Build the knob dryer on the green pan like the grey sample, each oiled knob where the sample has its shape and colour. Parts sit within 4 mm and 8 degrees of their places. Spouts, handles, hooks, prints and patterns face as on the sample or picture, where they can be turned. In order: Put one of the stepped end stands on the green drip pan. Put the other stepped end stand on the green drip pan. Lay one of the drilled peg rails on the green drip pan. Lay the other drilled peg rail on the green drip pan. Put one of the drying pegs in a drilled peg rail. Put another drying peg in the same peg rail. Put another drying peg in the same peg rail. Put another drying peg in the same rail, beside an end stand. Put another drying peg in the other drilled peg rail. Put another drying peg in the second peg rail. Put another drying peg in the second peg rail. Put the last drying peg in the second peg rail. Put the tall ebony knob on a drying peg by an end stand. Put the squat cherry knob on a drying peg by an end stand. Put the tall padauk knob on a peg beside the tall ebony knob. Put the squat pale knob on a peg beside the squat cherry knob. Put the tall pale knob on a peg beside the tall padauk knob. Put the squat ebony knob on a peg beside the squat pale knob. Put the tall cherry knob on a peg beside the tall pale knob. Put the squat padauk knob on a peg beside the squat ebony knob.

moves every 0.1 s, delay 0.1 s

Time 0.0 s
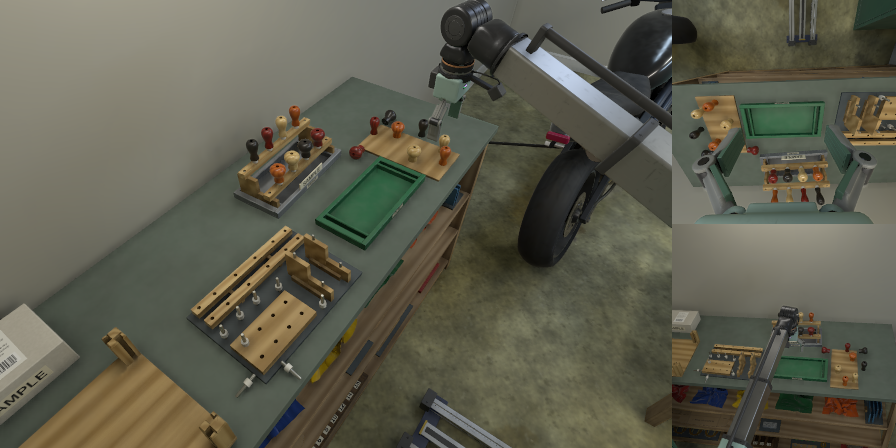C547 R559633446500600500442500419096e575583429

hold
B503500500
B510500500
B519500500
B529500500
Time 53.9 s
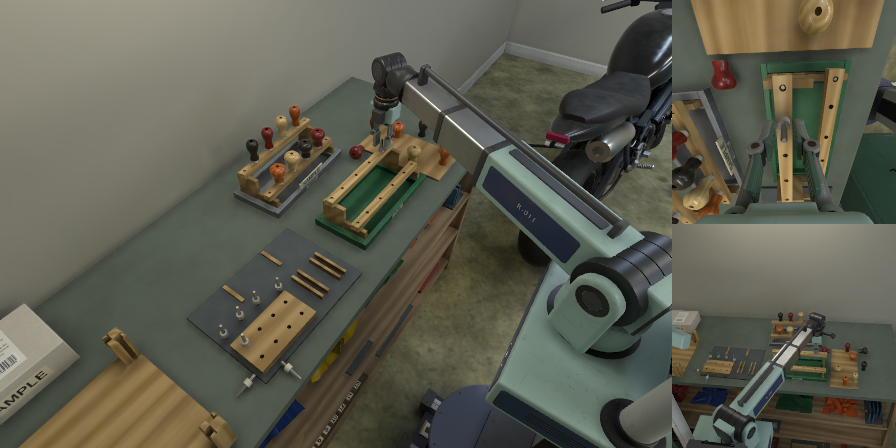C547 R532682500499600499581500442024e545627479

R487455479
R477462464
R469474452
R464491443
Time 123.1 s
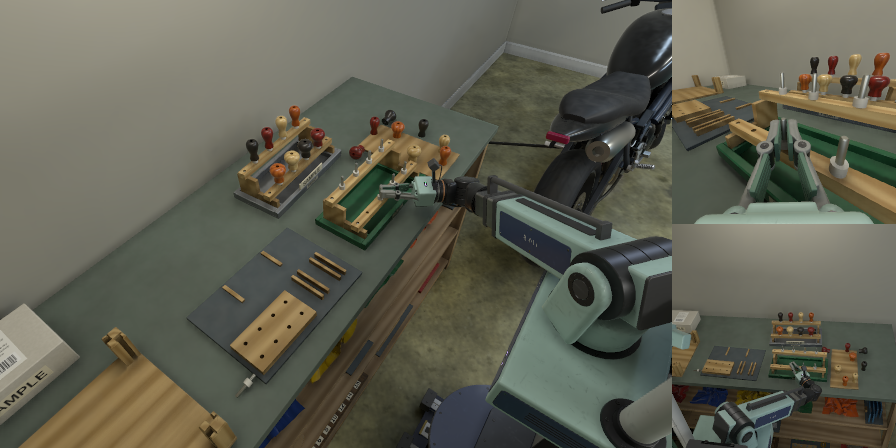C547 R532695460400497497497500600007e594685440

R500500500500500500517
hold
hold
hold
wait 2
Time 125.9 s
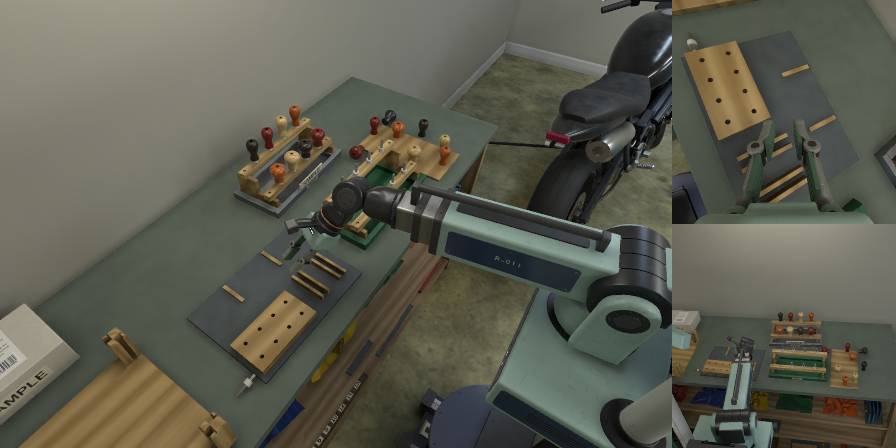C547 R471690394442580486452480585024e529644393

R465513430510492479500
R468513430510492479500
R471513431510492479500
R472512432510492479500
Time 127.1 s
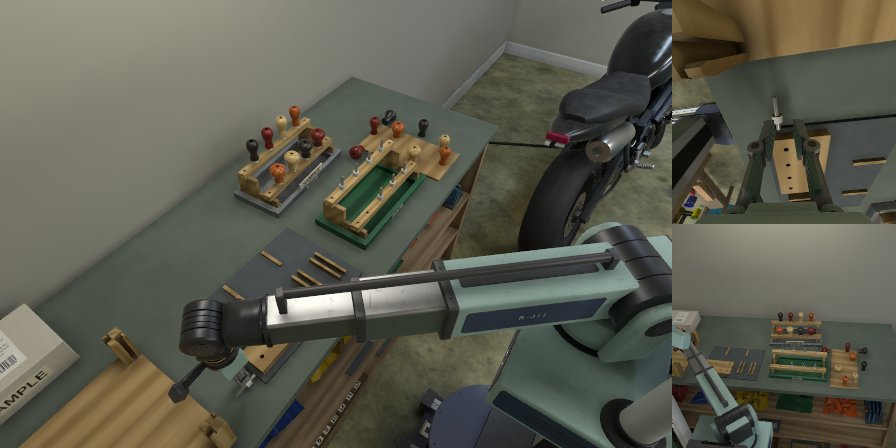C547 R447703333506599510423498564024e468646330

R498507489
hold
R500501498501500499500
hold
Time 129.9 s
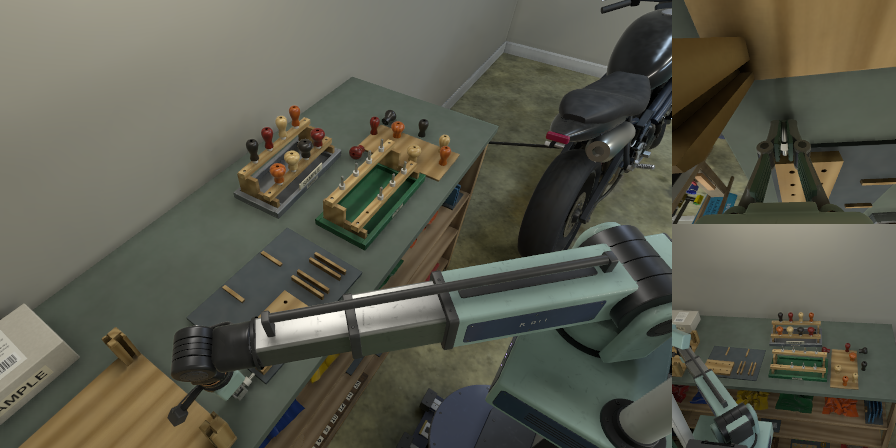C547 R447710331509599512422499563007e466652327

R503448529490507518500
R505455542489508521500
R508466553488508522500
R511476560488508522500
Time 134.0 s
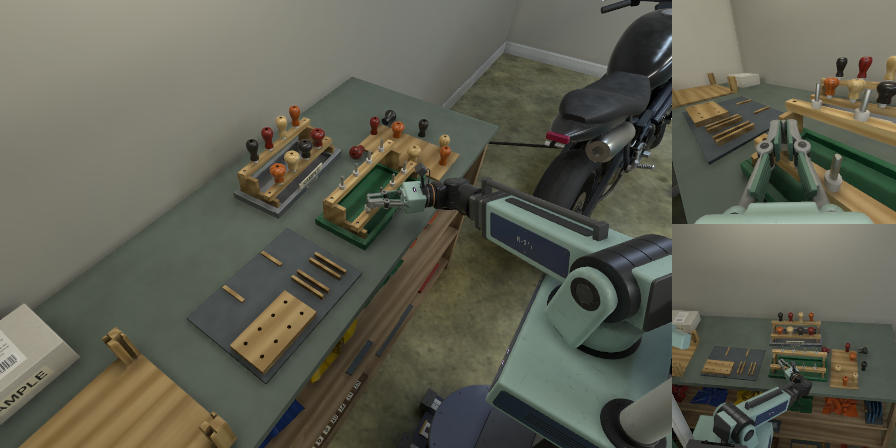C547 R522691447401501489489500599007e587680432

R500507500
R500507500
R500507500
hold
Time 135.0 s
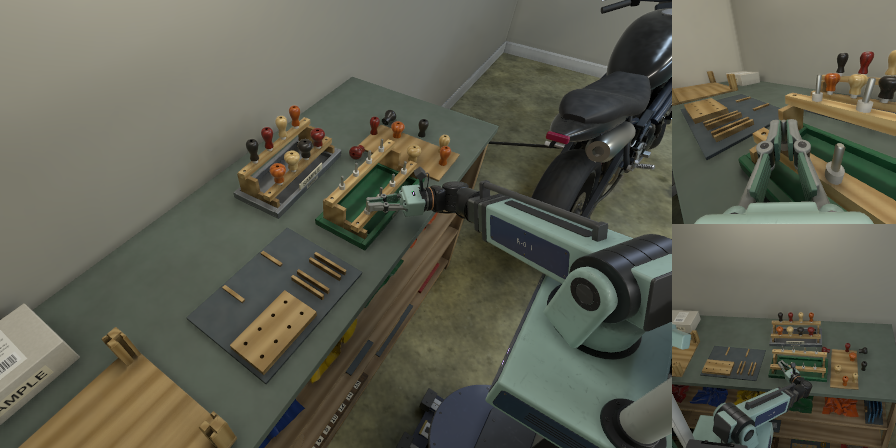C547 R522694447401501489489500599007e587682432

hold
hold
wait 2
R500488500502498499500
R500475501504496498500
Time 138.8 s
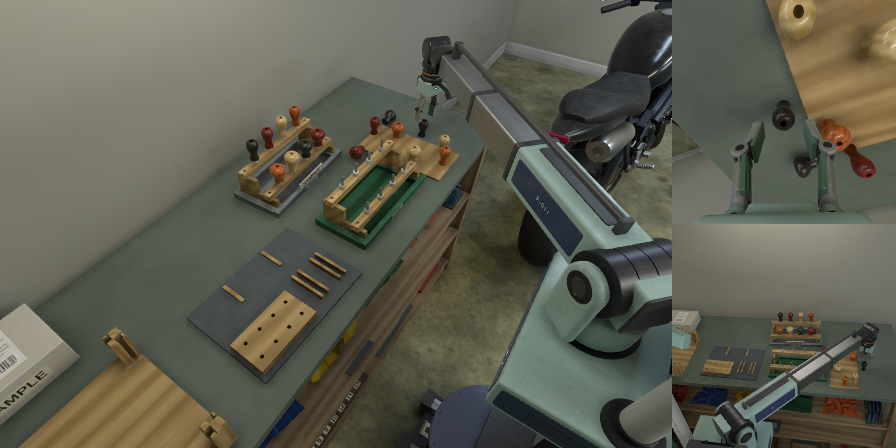C547 R575696558500600500418500443050e580639533

R500508500
R500515500
R500521500
R500522500
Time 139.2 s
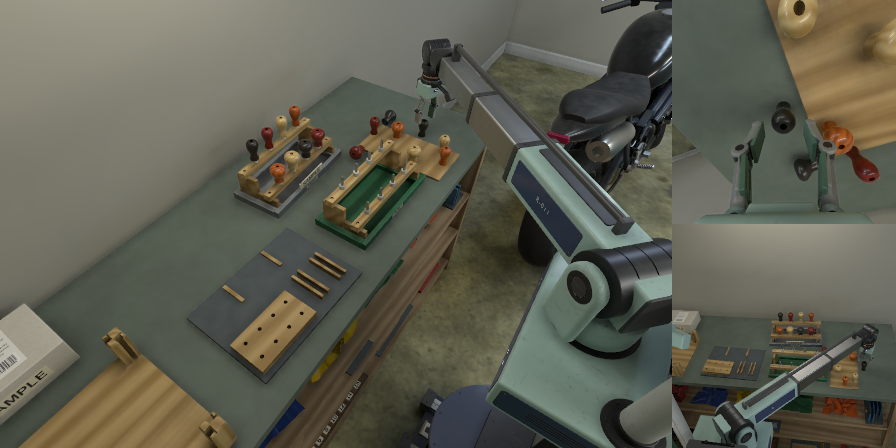C547 R575699558500600500418500443050e580641533

R500519500
R500515500
hold
hold
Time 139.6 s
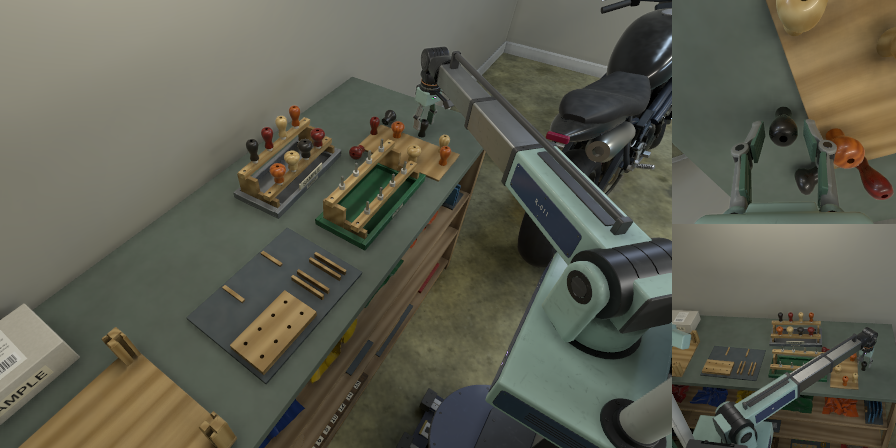C547 R575705558500600500418500443050e580646533

R500501500
R500500500500500500460
R500500500500500500460
R500500500500500500460
R500500500500500500460
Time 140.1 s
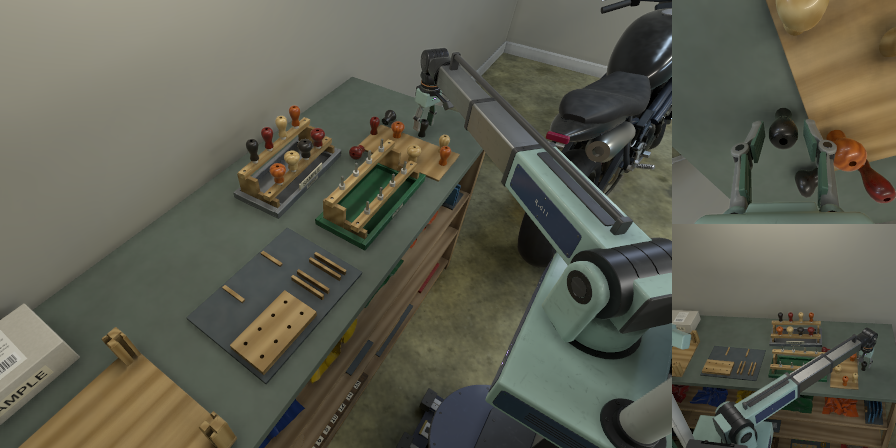C547 R575705558500600500418500443047e580647533

R500500500500500500490
R500500500500500500490
R500500500500500500490
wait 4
R500489500
R500475500
R499457498
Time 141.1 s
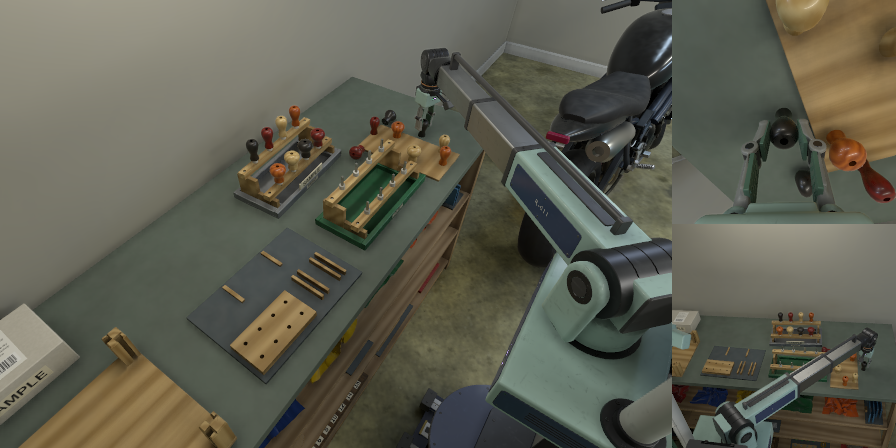C547 R575705558500600500418500443034e580647533

R497444496
R494435492
R491431488
R487431481
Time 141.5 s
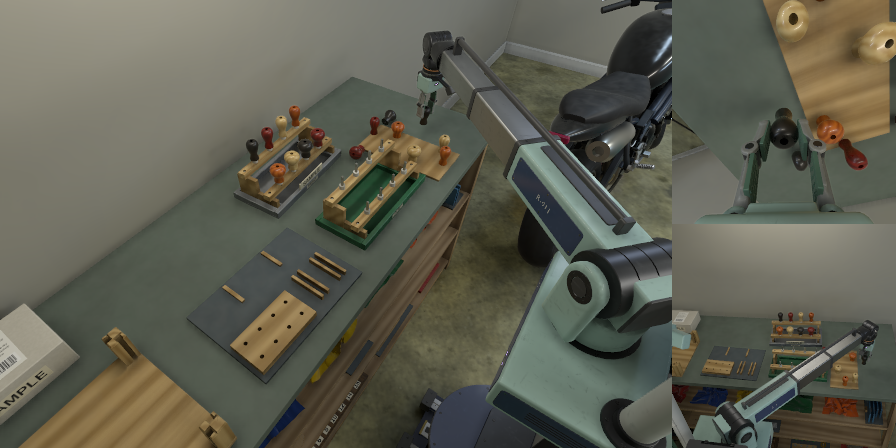C547 R574689557500600500418500443034e579633532

R481434474
R474443464
R468454456
R463470449
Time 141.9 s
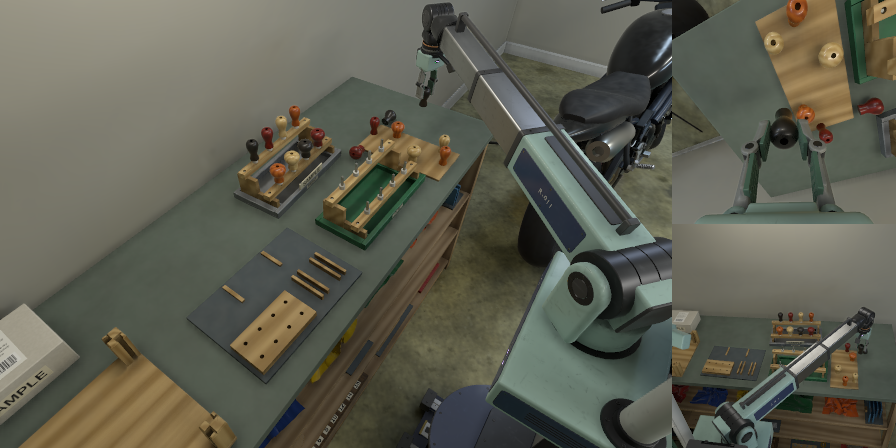C547 R569668550500600500418500443034e574614525

R459482444
R457492441
R456497440
R456499439
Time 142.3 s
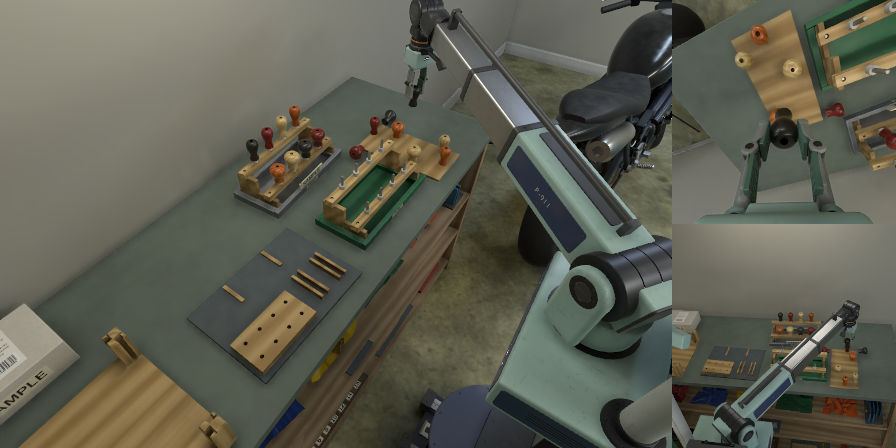C547 R556660533500600500418500443034e564608509

R456501439
R456501439
R456501439
R456500440
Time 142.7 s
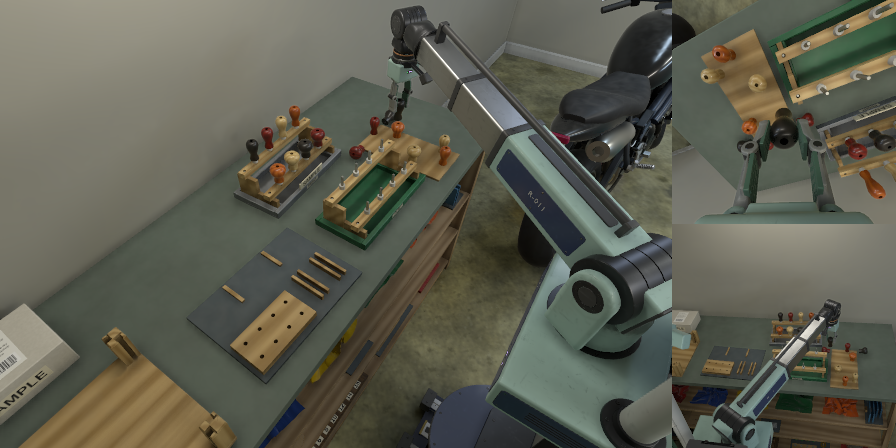C547 R542660514500600500418500443034e552608491

R456500440
R456500440
R456500439
R456500439
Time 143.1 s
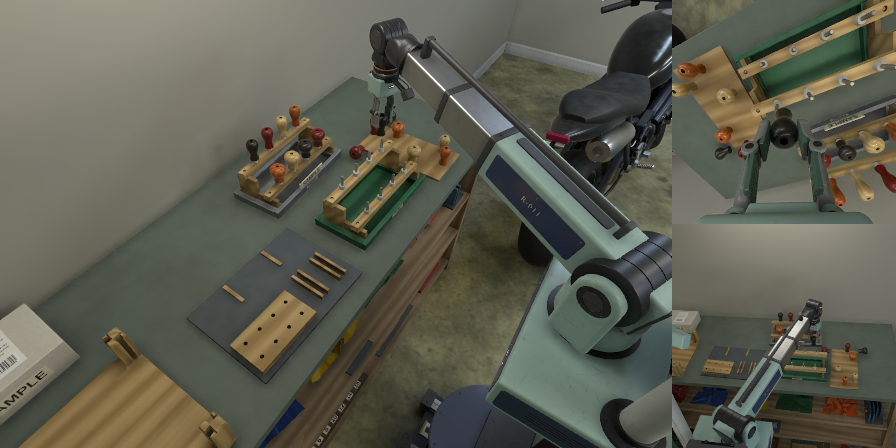C547 R528660495500600500418500443034e541608473

R456501439
R456502440
R457503441
R462504448
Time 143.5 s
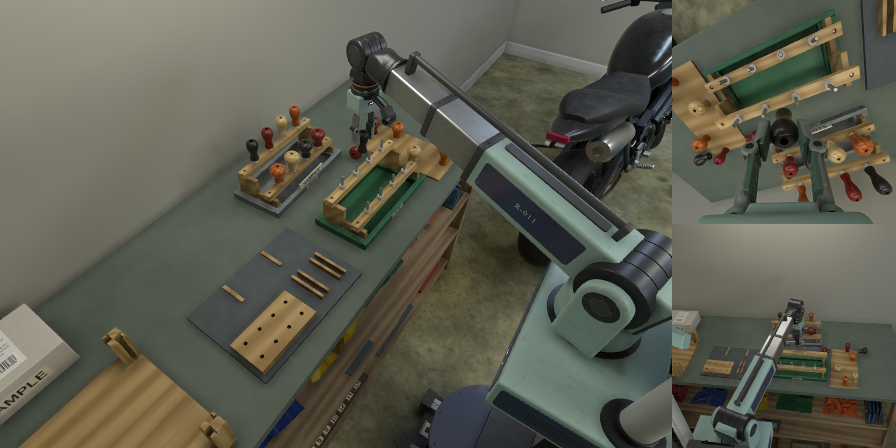C547 R514660475500600500418500443034e529609456

R469506457
R479509471
R488511483
hold
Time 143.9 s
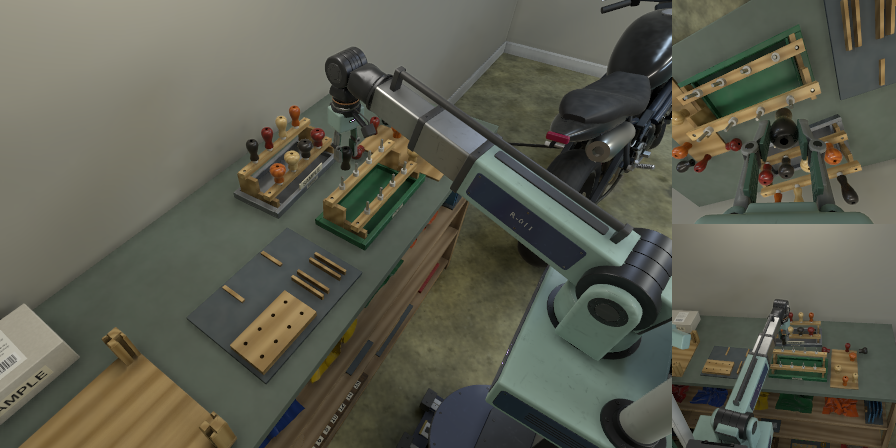C547 R503662461500600500418500443034e521610443

hold
hold
R500501500
hold
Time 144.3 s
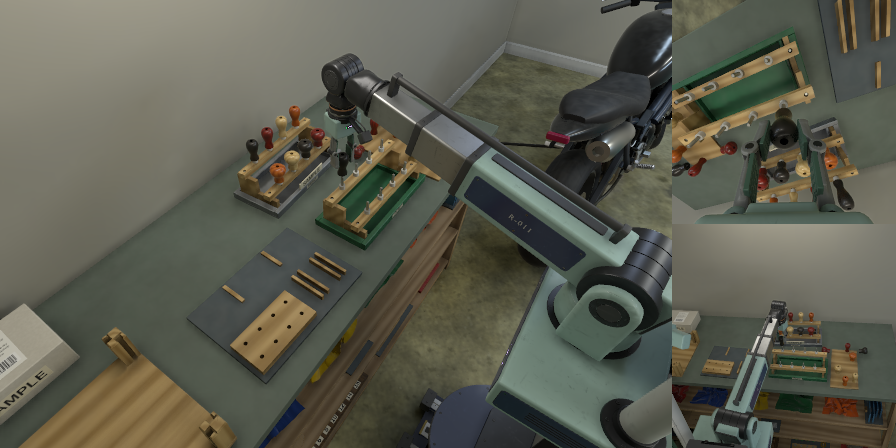C547 R502664459500600500418500443034e520612442

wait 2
R500502500
R500504500500500501500
R500506501
R500507501
R500507500
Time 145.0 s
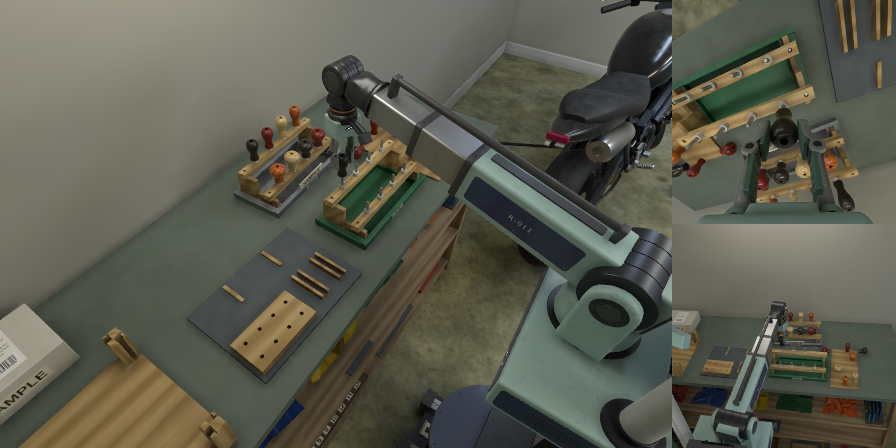C547 R502665459499600500418499443034e520613442

R500508500
R500507500
R500507500
R500507500
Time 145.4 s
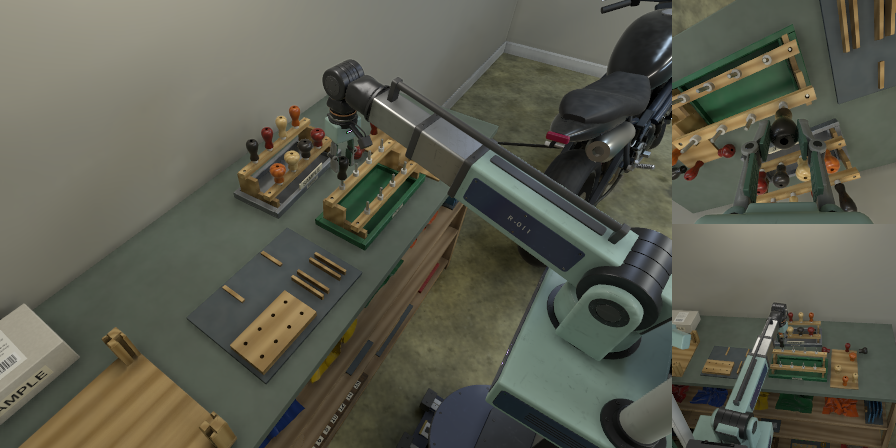C547 R502668459499600500418499443034e520615442

R500507500
R500507500
R500508500
R500508500
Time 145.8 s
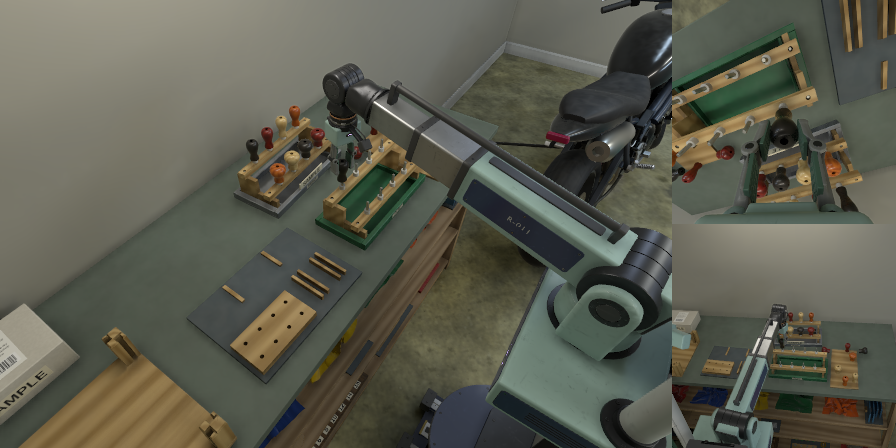C547 R502670459499600500418499443034e520617442

R500508500
R500507500
R500507500
R500507500
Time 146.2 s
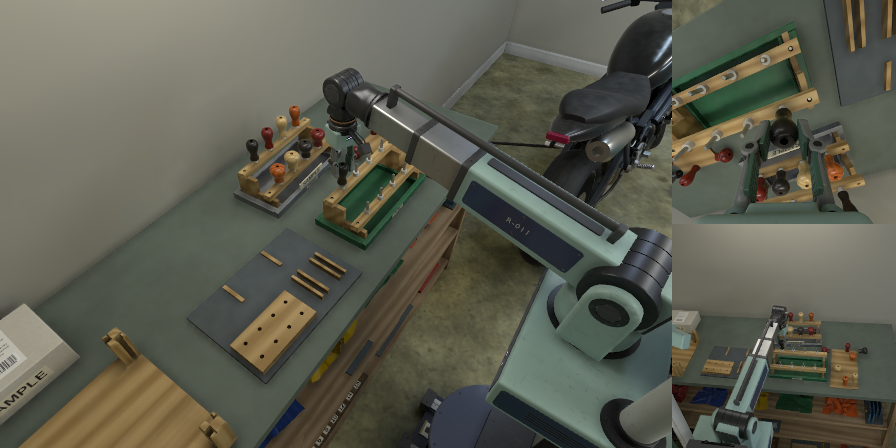C547 R502673459499600500418499443034e520619442

R500507500
hold
hold
hold
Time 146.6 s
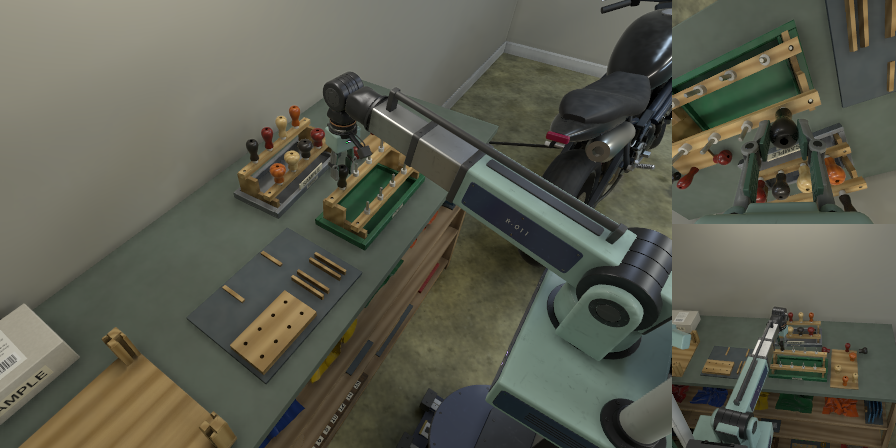C547 R502675459499600500418499443034e520621442

hold
R500501500500500500512
hold
hold
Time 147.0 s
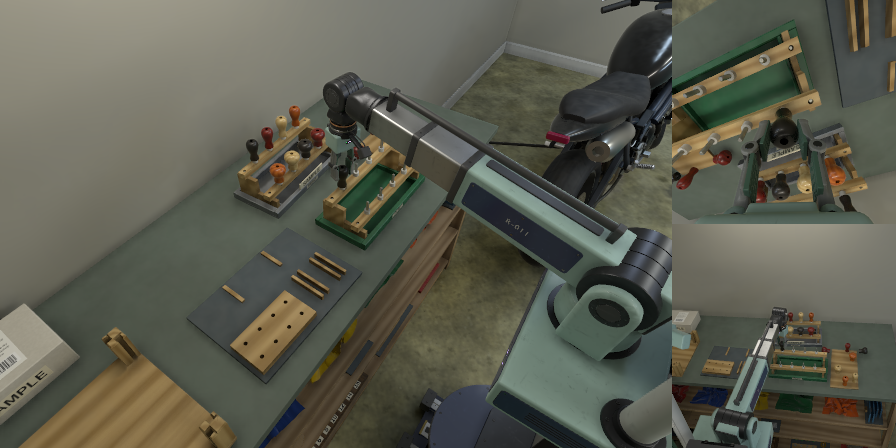C547 R502675459499600500418499443037e520621442

R500500500
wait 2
R501488500
R502475503
R507462513
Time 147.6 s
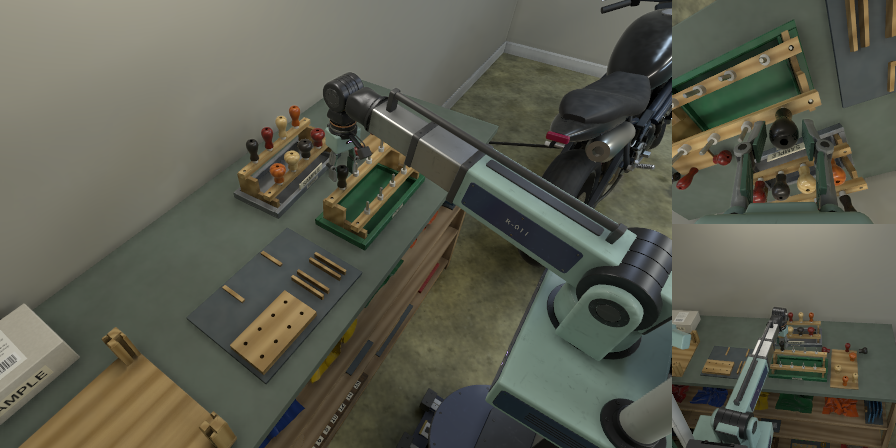C547 R502673459499600500418499443046e521619442

R513457526500500500515
R522469542
R528485554
R532503562
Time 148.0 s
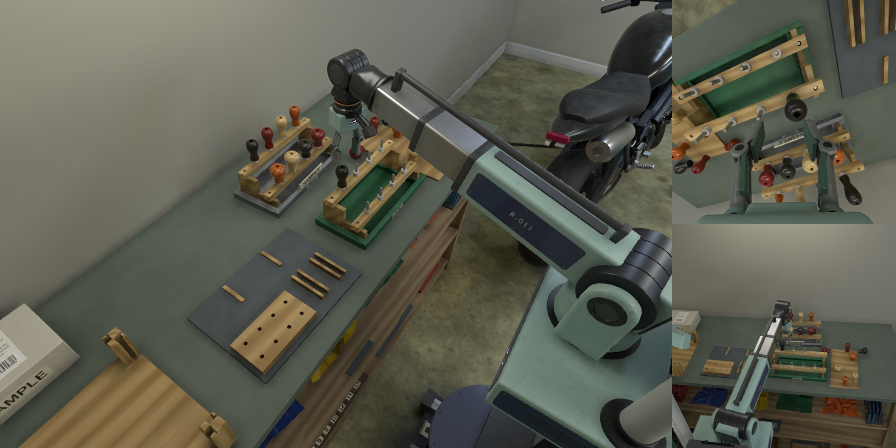C547 R505663465499600500418499443058e523611448

R533515565
R534522565
R534526564
R534527564
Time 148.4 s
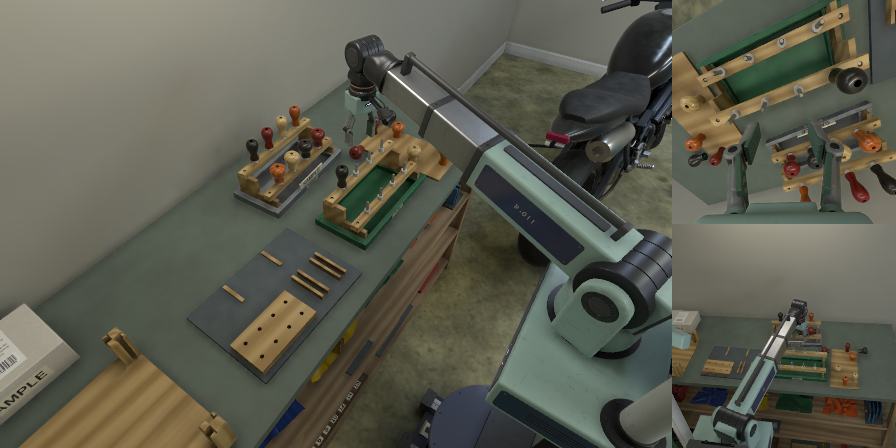C547 R516665485499600500418499443061e531613466

R534527564
R534527564500500499500
R534526564
R534527564
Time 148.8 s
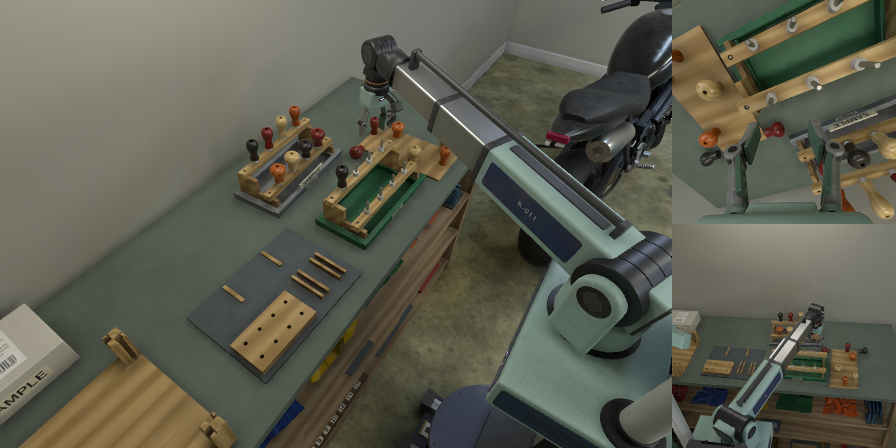C547 R526674505499600499418499443061e539620484

R534527564
R534527564
R533527564
R533527563
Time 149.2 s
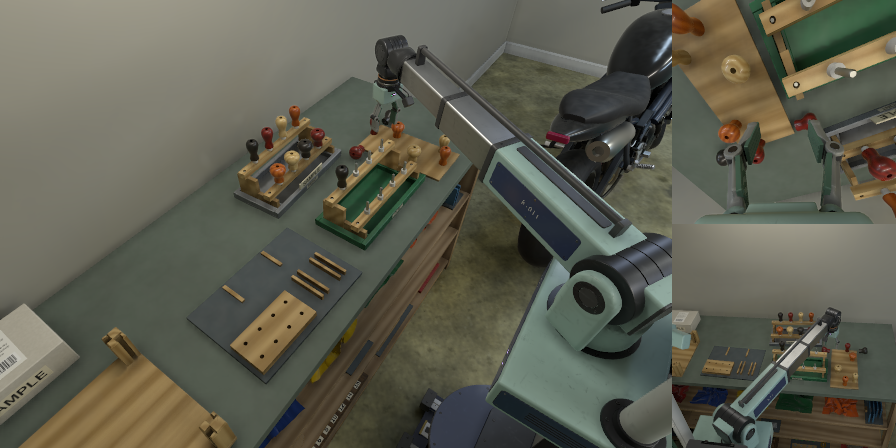C547 R537682526499600499418499443061e548627503

R532528561501500499500
R529526554
R524524545
R517519532
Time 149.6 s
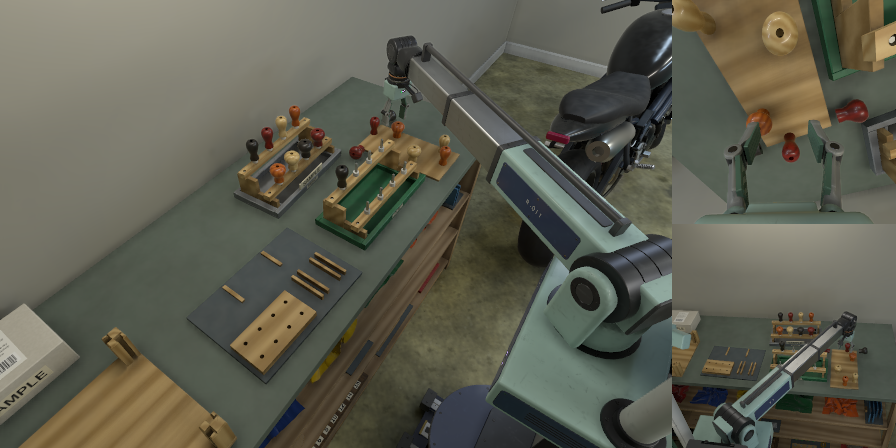C547 R547691545500600499418500443061e556634522

R511515521
R506509511
hold
hold
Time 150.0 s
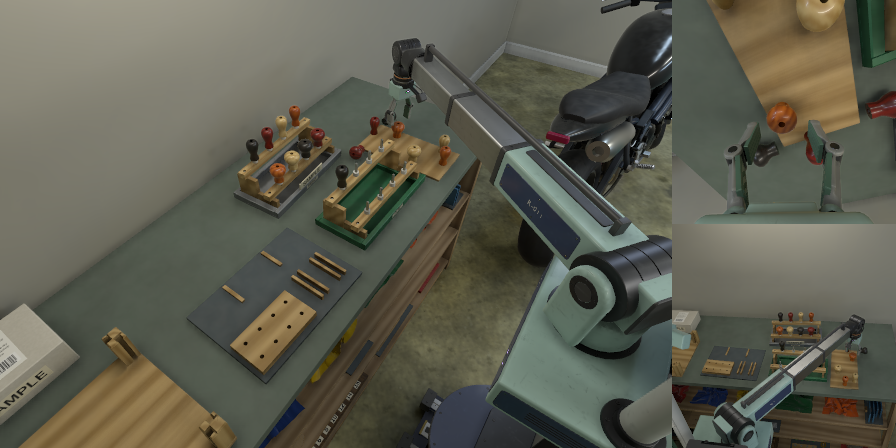C547 R552696553500600500418500443061e559639530

hold
hold
R500508500
R500515500
R500521500
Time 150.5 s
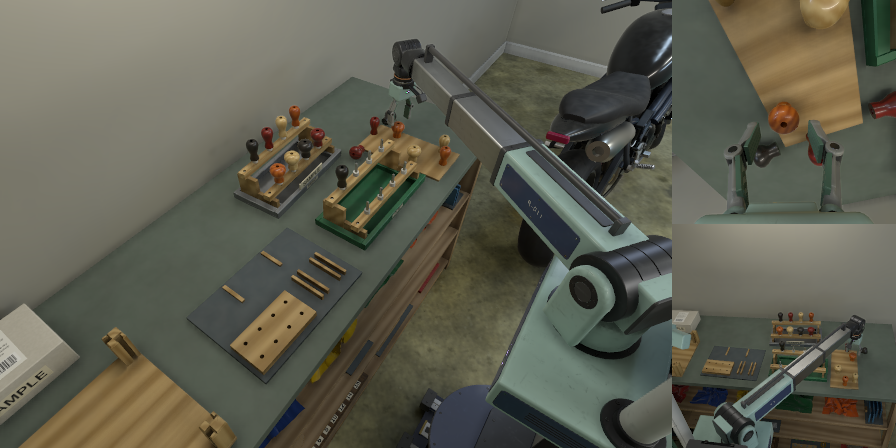C547 R552697554500600500418500443061e559640530

R499521500
R499518500
R500515500
hold
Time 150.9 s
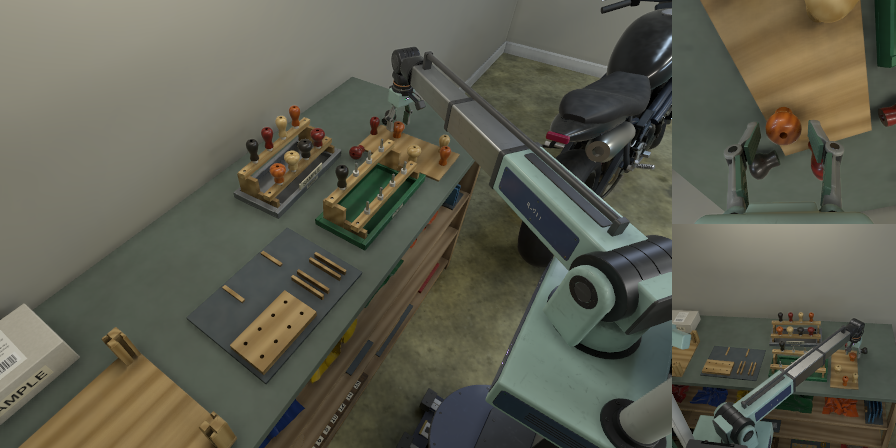C547 R552704554500600500418500443061e559647530

R500505500
hold
R500500500500500500460
R500500500500500500460
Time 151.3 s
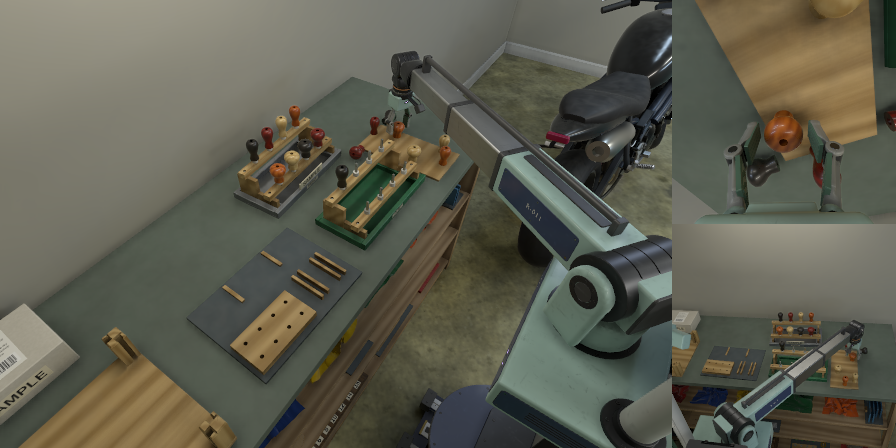C547 R552706554500600500418500443061e559648530

R500500500500500500460
R500500500500500500460
R500500500500500500490
R500500500500500500490
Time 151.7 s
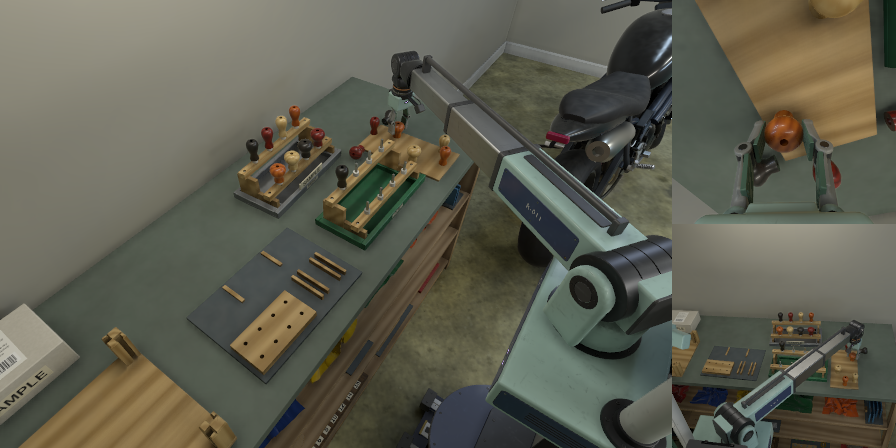C547 R552706554500600500418500443045e559648530

R500500500500500500490
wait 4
R500488500
R500475499
R499456496
R497443492
R495435484
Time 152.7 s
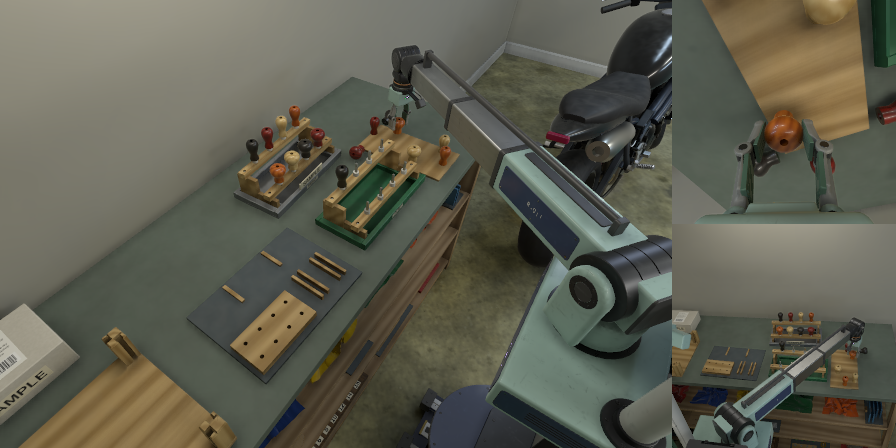C547 R552699554500600500418500443045e559642530

R492434475
R489439463
R486447452
R483460442
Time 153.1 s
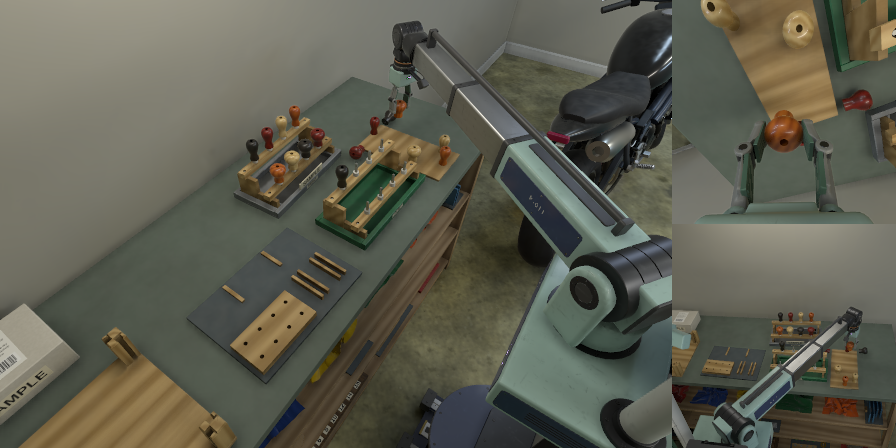C547 R550679547500600500418500443045e557624523

R481471435
R479481430
R479488428
R478491427
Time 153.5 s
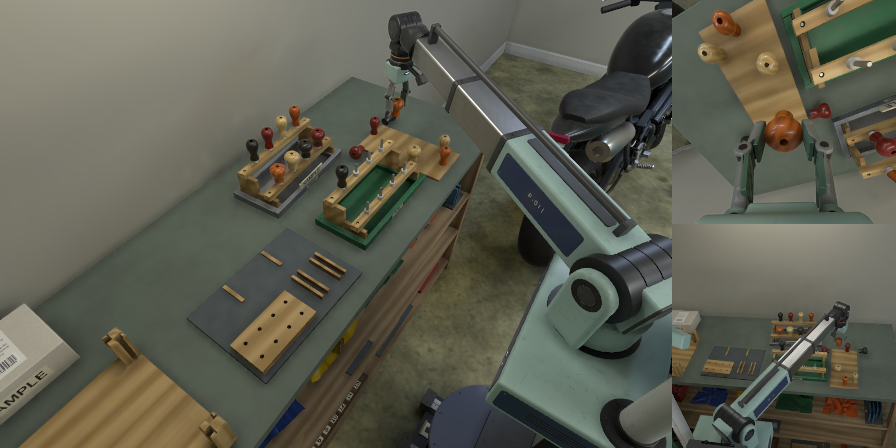C547 R544668528500600500418501443045e553615505

R478493427
R478493427
R478493428
R478493427
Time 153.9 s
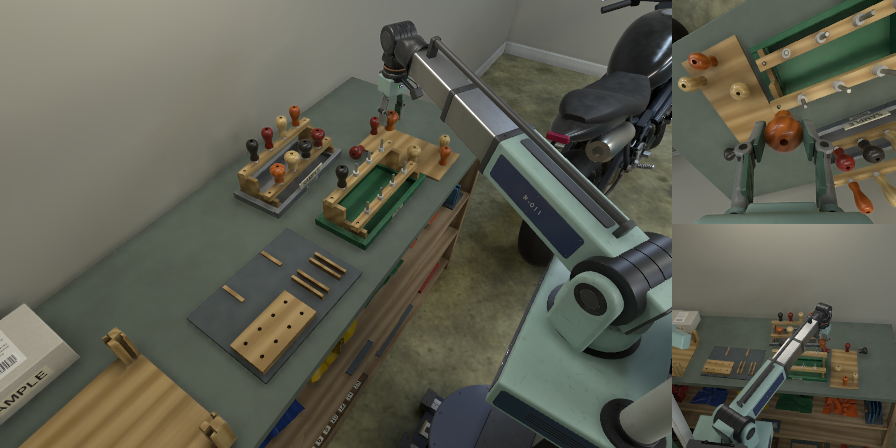C547 R537665505500600500418501443045e548613483

R479493427
R479493427
R479494427
R478497428
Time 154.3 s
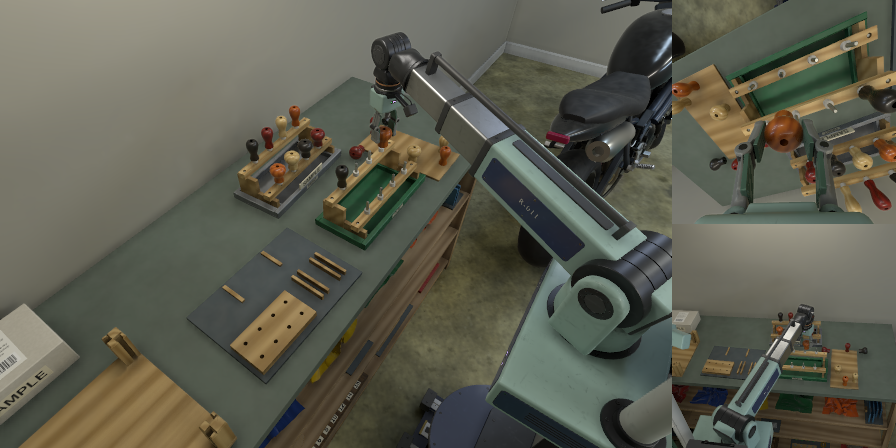C547 R530663482500600500418501443045e543611461

R478503428
R480515432
R482526439
R487535454
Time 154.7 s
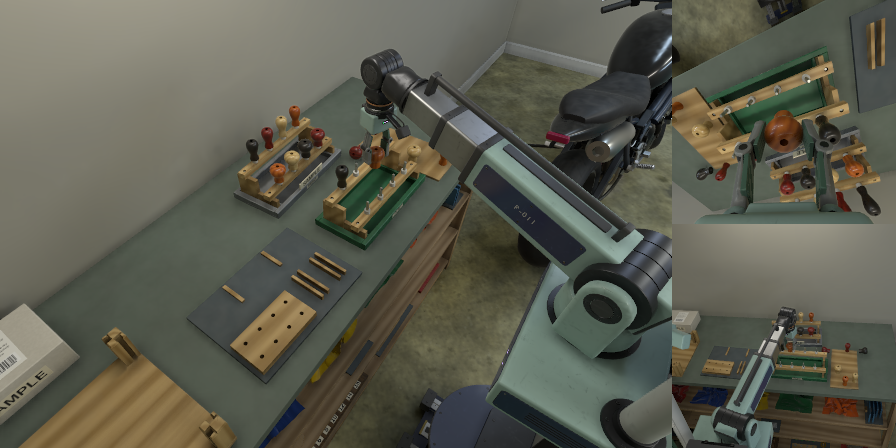C547 R523664459501600501418501443045e538612440

R491538470
R495533485
R498525494
R499515498
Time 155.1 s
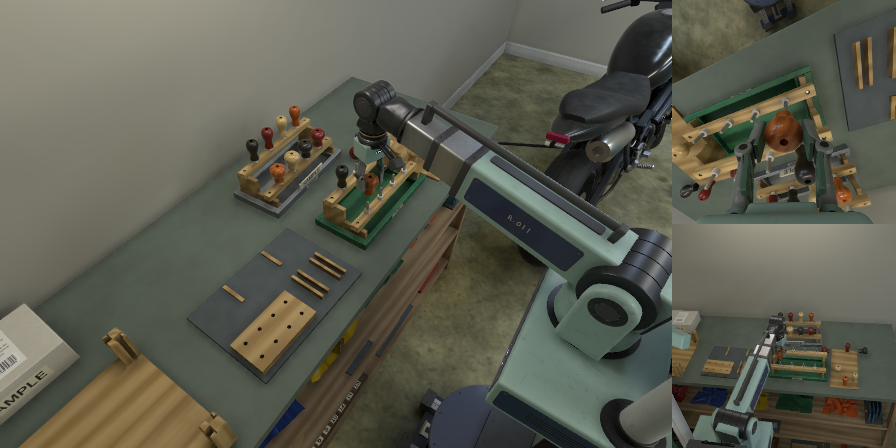C547 R519676447500600500418500443045e536623429

R500507499
hold
hold
hold
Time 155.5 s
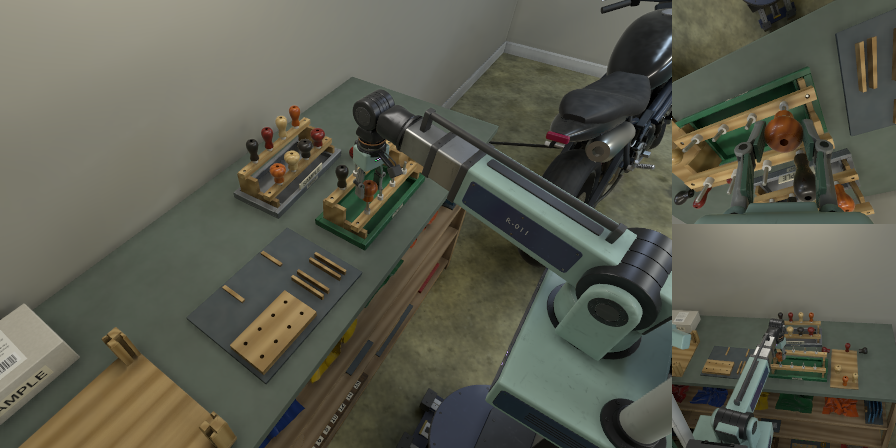C547 R519679446500600500418500443045e536625429

R500502500
R500504500500500501500
R500505499
R500506499
R500507500
